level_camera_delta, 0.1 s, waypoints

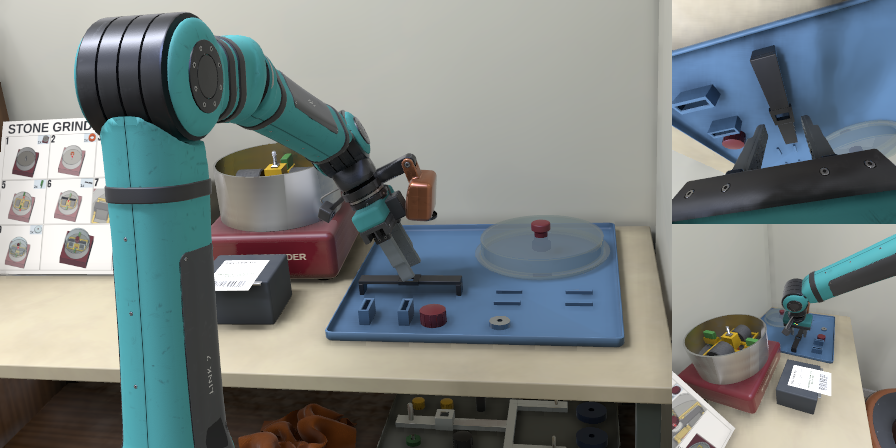R 56 557 1323, 41 90 -11, 25 0 97, 48. Camera 1369, -4 34 94, 99 11 0

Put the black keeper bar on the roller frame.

R500514500500500501500
